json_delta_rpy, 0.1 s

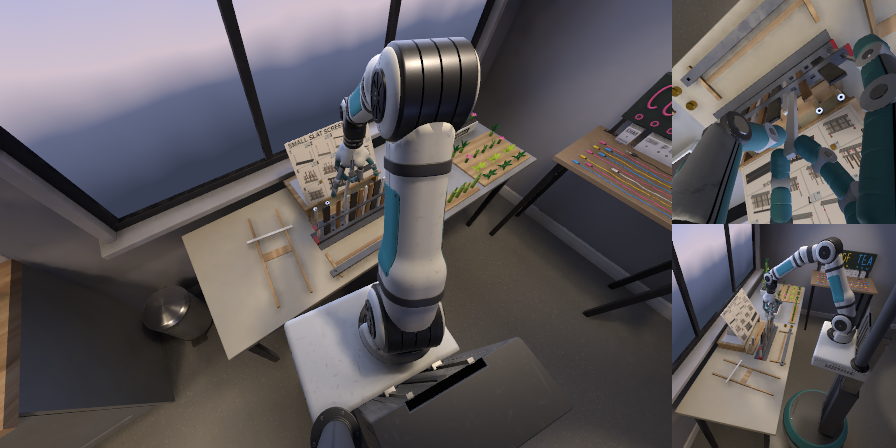R 550 -140 374, 0 0 -100, 99 16 0, 13, tips 0 -11 142, 89 -29 145, 12 11 145, -12 10 145, -89 -29 145. Base. Camera 7 157 1015, 50 -22 -83, -41 -91 0

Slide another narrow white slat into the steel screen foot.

{"arm": {"grip": 0.00}}
